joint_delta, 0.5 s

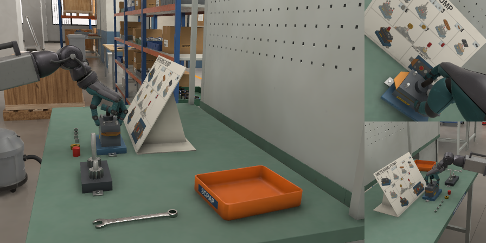R joints -31 102 114 -10 -66 17, 650 346 85, 0 0 -100, 96 27 0, 52, tips 15 14 122, 24 80 123, 6 81 123, -8 29 67, -17 30 58. Torso joints 513. Base. Camera 848 -760 388, 3 96 -26, 100 -2 3

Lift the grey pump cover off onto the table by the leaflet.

R500518504500484498485t504538487i498476496m499478493r500500497l500500500 B500500500
